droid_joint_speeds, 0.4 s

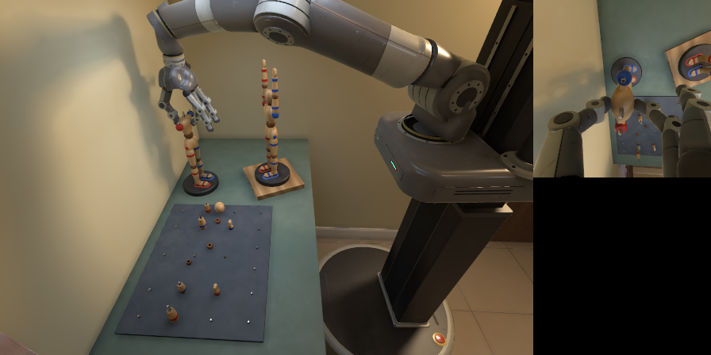R joints -11 62 -60 65 28 90 118, 736 -215 288, 7 -1 -100, -99 13 -7, 33, tips 0 -29 175, 30 97 176, 0 27 177, -30 95 176. Torso joints 821. Base. Camera 432 596 692, 4 -77 -63, -100 -2 -4

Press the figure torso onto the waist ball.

[0.00, -0.03, -0.01, -0.02, -0.06, 0.06, 0.00, 0.88, 0.000, -0.008, 0.006, 0.000, 0.000, 0.000, 0.000, 0.013, 0.008, 0.000, 0.000, 0.000, 0.001, 0.000, 0.000, 0.000]
